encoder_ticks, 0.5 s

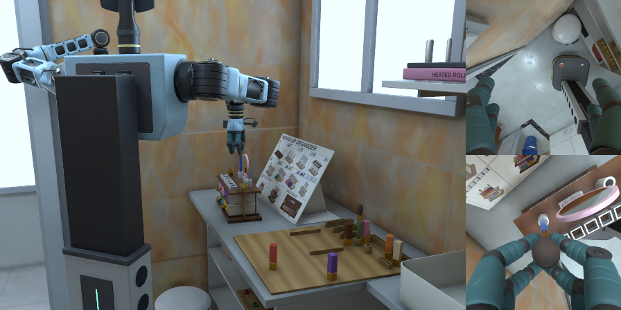R joints 79 22 -86 66 -99 87 40, 566 -126 229, -2 -1 -100, -100 -6 2, 8, tips 18 -10 130, 19 14 130, -19 5 130, -19 -6 130. L joints 148 82 -122 122 110 -107 131, 353 336 450, 0 0 -100, 0 -100 0, 112, tips 19 66 131, 19 -66 131, -19 -66 131, -19 66 131. Torso joints 859. Base. Camera -952 -696 568, 91 35 -21, 36 -93 -1
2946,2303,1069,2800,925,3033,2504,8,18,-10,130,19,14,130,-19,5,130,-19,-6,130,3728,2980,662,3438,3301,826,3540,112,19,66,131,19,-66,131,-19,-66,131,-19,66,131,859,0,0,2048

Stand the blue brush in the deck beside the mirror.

2933,2301,1064,2794,918,3017,2502,0,18,-3,127,19,2,126,-19,-7,124,-19,5,125,3728,2980,662,3438,3301,826,3540,112,19,66,131,19,-66,131,-19,-66,131,-19,66,131,859,0,0,2048
